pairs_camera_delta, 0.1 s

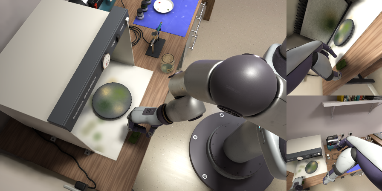R 149 -349 522, -37 72 58, -61 -67 43, 106, tips 16 -12 136, 28 115 137, 5 116 138, -18 116 134. L -15 126 808, -20 69 70, 92 37 -10, 30, tips 17 -15 137, 26 -87 138, 5 -36 99, -11 -31 88. Camera 833, -5 -43 -90

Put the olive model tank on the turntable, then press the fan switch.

R: position x=+0 y=+0 z=+0 | L: position x=-3 y=+2 z=+5 rotation rx=+0.2 ry=-0.2 rz=+0.0 grip=+1 thumb thumb_x=+0 thumb_y=+0 thumb_z=+0 index index_x=+0 index_y=+0 index_z=+0 middle middle_x=+0 middle_y=+0 middle_z=+0 ring ring_x=+0 ring_y=+0 ring_z=+0
